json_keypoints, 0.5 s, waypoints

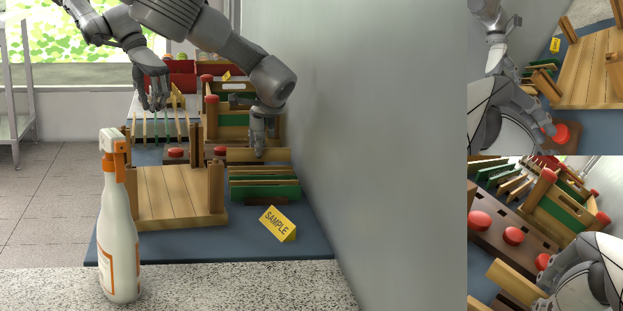R 669 -76 865, 2 7 -100, 21 97 8, 2, tips 17 42 134, 25 60 135, 6 60 135, -11 44 66. L 446 117 940, 1 -5 -100, -56 82 -5, 16, tips 16 -35 134, 25 -67 135, 6 -67 135, -11 -43 71. Base. Camera 229 -1400 1336, 26 91 -33, 96 -27 1
{"right": {"points": [667.3, -85.3, 985.0, 667.0, -87.2, 864.6, 671.6, -65.6, 866.2], "thumb": [17.1, 41.6, 134.0], "index": [25.5, 60.2, 134.9], "middle": [5.9, 59.6, 134.8], "ring": [-10.8, 43.7, 66.0]}, "left": {"points": [444.5, 123.6, 1059.8, 435.8, 132.2, 939.1, 456.0, 102.7, 940.8], "thumb": [16.0, -35.2, 134.0], "index": [25.4, -66.8, 135.1], "middle": [6.5, -67.5, 135.1], "ring": [-10.8, -43.3, 71.0]}, "base": [0.0, 0.0, 0.000]}

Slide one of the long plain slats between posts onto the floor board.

{"right": {"points": [623.5, -77.1, 1078.5, 623.7, -78.3, 958.1, 627.3, -58.7, 959.6], "thumb": [18.1, 59.6, 128.0], "index": [23.9, 52.0, 131.6], "middle": [5.6, 51.2, 130.7], "ring": [-10.8, 45.0, 61.1]}, "left": {"points": [501.7, 227.8, 1024.6, 493.6, 230.9, 903.8, 522.7, 215.5, 906.0], "thumb": [16.2, -35.2, 134.1], "index": [25.4, -65.1, 135.2], "middle": [6.7, -64.8, 135.1], "ring": [-10.8, -43.9, 71.6]}, "base": [0.1, -0.1, 0.000]}
